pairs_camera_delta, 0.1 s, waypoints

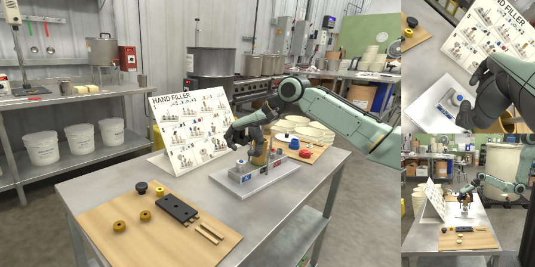R 140 66 757, -4 93 36, -76 -26 60, 23, tips 22 27 128, 22 86 130, 8 52 89, -13 48 80. Base. Camera 437, 3 -93 -36

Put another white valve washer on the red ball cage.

position x=+9 y=-71 z=-1 rotation rx=-0.3 ry=+0.2 rz=-0.5 grip=+2 thumb thumb_x=+0 thumb_y=-1 thumb_z=+0 index index_x=-1 index_y=+1 index_z=+0 middle middle_x=+0 middle_y=+0 middle_z=-1 ring ring_x=+0 ring_y=+0 ring_z=+0 | base forward=+0 left=+0 turn_left=-0.1
